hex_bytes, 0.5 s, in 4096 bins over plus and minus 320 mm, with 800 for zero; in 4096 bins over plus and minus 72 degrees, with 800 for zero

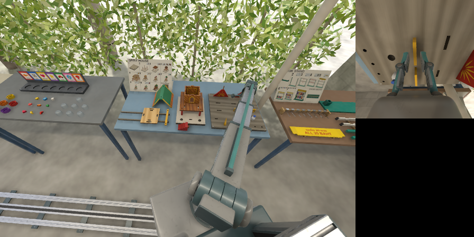R 519 857 787, 0 100 -1, 6 1 100, 26. Base. Camera 909, 0 79 61, 100 0 0

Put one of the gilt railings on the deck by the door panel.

8008008617F380180EFF0800800800
